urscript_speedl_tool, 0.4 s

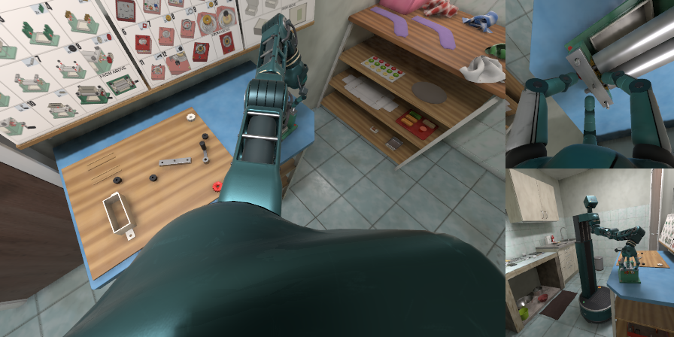R 127 508 560, -3 100 -1, -97 -3 25, 43, tips 0 -30 152, 26 15 153, -26 15 152. Base. Camera 613, 0 88 47, 100 0 0

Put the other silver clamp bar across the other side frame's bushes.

speedl(in_tool([0.000, 0.001, -0.033, 0.00, 0.00, 0.00]), a=5)
rq_move(181)
set_thumb([0.000, 0.000, 0.000])
set_index([-0.003, -0.001, 0.002])
set_middle([0.000, 0.000, 0.000])
set_base([0.000, 0.000, 0.000])
